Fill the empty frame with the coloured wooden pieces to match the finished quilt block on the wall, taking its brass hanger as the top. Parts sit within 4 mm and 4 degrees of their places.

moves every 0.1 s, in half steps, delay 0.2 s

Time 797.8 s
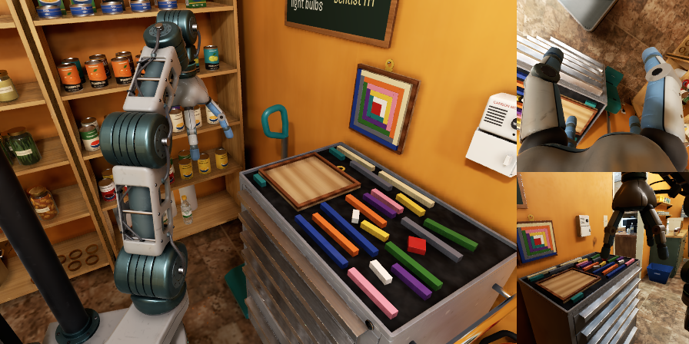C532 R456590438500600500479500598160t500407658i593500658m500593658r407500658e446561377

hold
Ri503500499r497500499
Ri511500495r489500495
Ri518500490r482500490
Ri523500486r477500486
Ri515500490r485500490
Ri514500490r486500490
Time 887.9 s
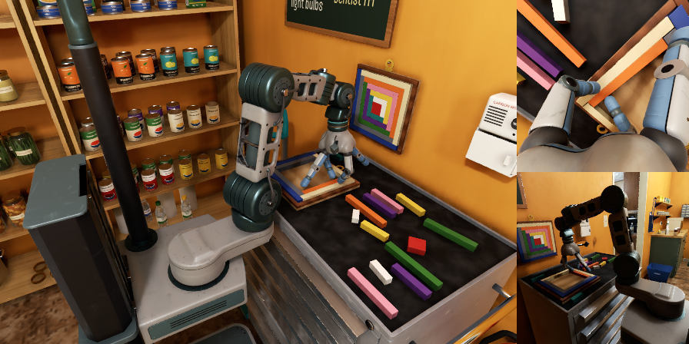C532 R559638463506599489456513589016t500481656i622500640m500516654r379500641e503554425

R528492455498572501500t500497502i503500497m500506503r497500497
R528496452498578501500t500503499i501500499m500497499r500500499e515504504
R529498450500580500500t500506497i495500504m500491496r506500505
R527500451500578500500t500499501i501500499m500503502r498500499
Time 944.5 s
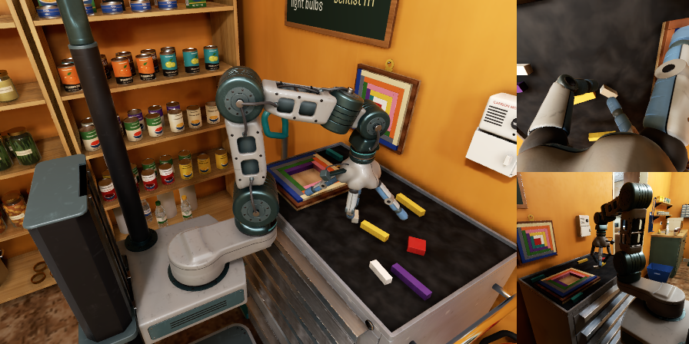C532 R563636413502600505550495586028t500476658i624500638m500524658r376500638e492553409

R553500384496548501500
R551502382497546502500
R551510385497542502500
R548518394496536501500
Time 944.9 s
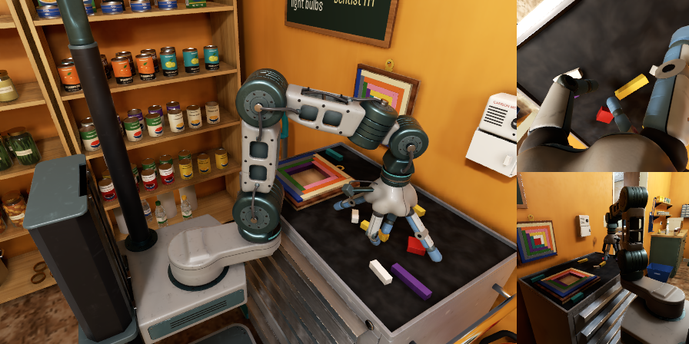C532 R574636388500600502577499564028t500476658i624500638m500524658r376500638e505553402

R535524422497524499500
R522526454499510498500
R511516481499502498500
hold
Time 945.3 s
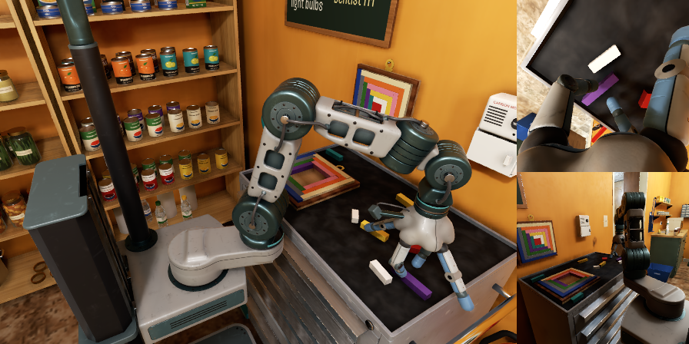C532 R581640371499600501587500549028t500476658i624500638m500524658r376500638e515555394

hold
hold
R498512501t500506500m500495500
R498522501
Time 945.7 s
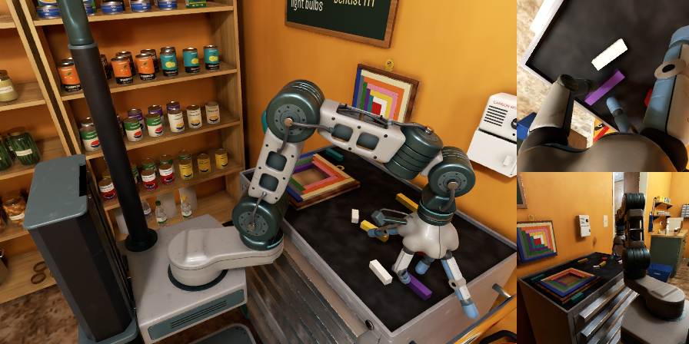C532 R582641369500600500587500549028t500476658i624500638m500524658r376500638e517555393

R500522500t500506500m500494500
R500514500t500504500m500494500
R500508500t500503498i499500501m500496498r501500501
Rt500503498i497500502m500496498r502500502
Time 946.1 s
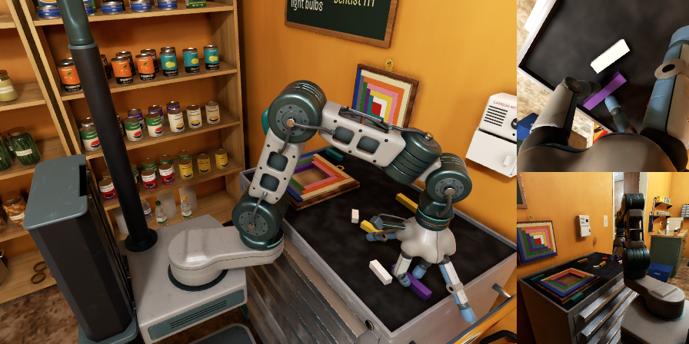C532 R582645369500600500587500549016t500483658i624500638m500518658r376500638e518556392

Rt500504499i497500503m500495498r503500503
Ri496500503r503500503
Ri494500505
Ri496500504r502500502
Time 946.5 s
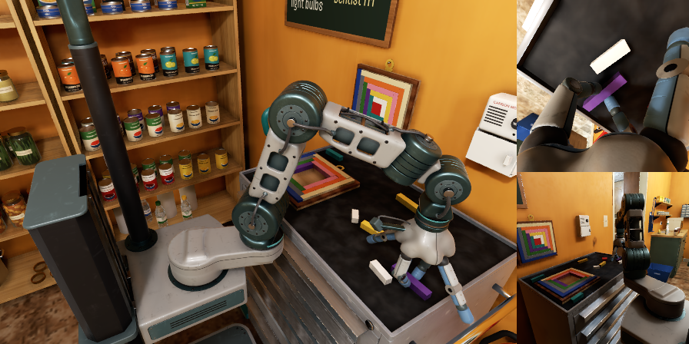C532 R582645369500600500587500549014t500484658i621500641m500517658r379500641e518556392

Ri496500503
hold
R501498502i499500500
R500480500
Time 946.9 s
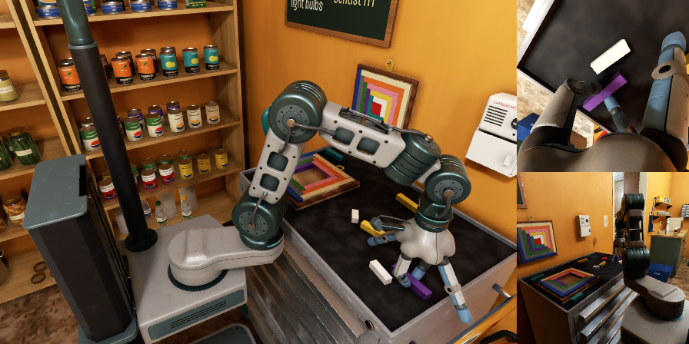C532 R582645369500600500587500549014t500484658i615500645m500517658r381500642e518556392

R498462504i500500501
R490456521
R479460545499500503500
R462474580501500504500i501500499e459492551
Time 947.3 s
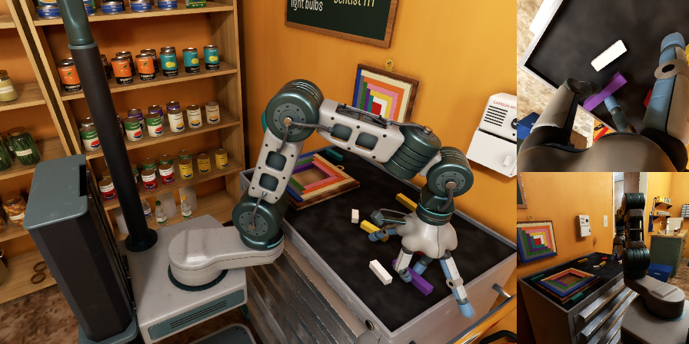C532 R581639371500600500587500549014t500484658i616500645m500518658r381500643e515555394

R447488609499500506500i504500497
R440496623499500506500
R442500622500500507500
R441500621
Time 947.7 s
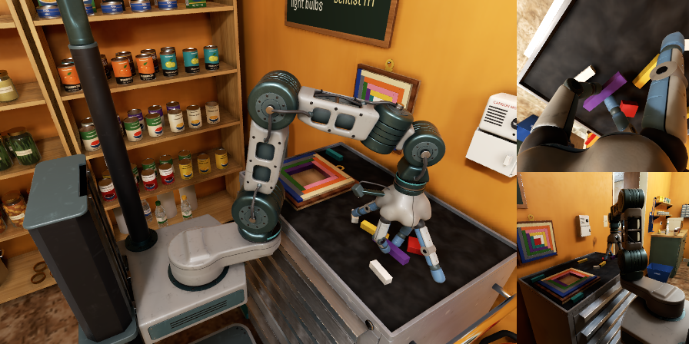C532 R571635392497600499587503549014t500484658i618500644m500518658r381500643e504553406

R442500622502500506500
R440500623500500507500
R442500622500500507500
R442500622502500506500
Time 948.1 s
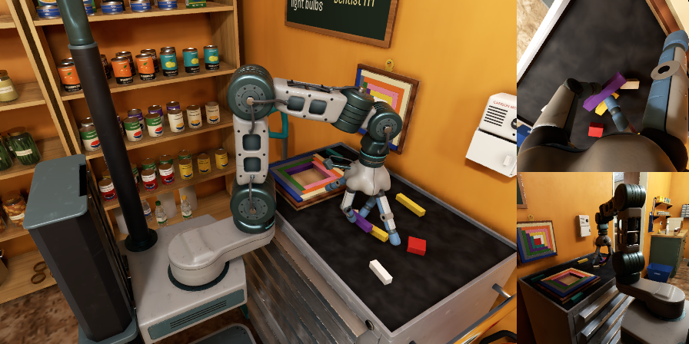C532 R558635418493600499587506548014t500484658i619500643m500518658r381500643e493553415

R442500622502500506500
R442500622502500506500
R442500622502500506500
R442502620502500506500
